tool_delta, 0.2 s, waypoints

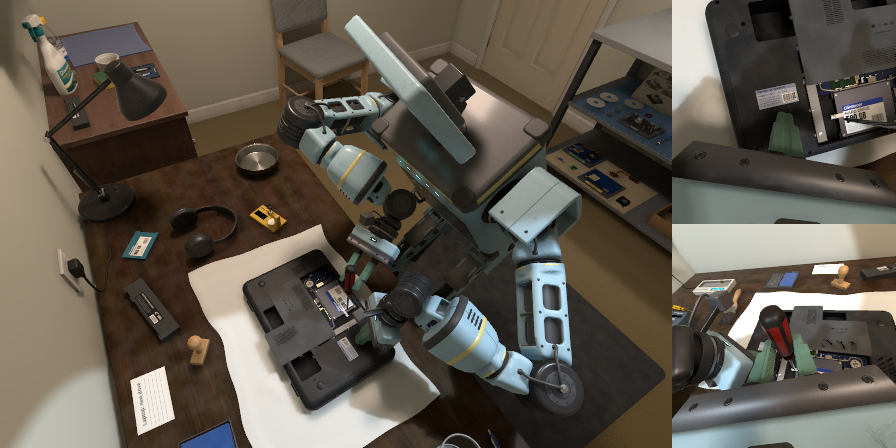R 47 754 483, -53 51 -68, -78 1 62, 26. L 75 871 399, -43 90 -4, -12 -1 99, 0. Base. Camera 923, 1 75 66, 100 -2 0

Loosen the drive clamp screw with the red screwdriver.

R501500502500500500475 L496500511500498501500 B500500500
